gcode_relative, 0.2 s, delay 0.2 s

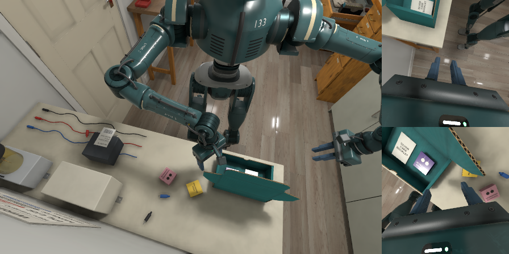R 468 -46 119, 15 14 -98, 69 -73 0, 74. L 405 351 141, -7 -43 -90, -99 17 0, 26. Base. Camera 713 -93 764, -51 -6 -86, -11 99 0

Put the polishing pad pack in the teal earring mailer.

T1 G91 G1 X23.0 Y-28.2 Z-2.8 A0.1 B-0.2 C12.4 S73.7
